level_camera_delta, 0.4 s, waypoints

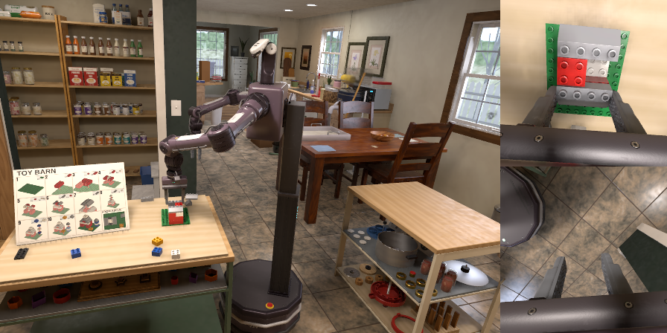R -311 665 2022, 0 100 0, -88 0 47, 44. L -317 692 1419, 0 100 0, -97 0 -26, 62. Base. Camera 789, 2 33 94, 100 -5 0

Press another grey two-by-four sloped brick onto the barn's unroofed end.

R500500500500500499500 L501515501500499499490 B500500500
